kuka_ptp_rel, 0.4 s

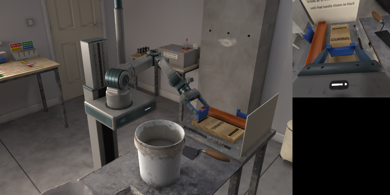R joints -106 85 -86 138 -47 -38 -54, 495 218 935, 85 -3 -52, -3 -100 0, 89. Torso joints 509. Base. Camera 1146 -819 1567, -65 63 -42, 70 71 -2

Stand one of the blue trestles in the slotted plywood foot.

PTP_REL {A1 0.06, A2 1.42, A3 1.26, A4 -0.45, A5 2.03, A6 0.13, A7 0.33}
GRIP(79.2)
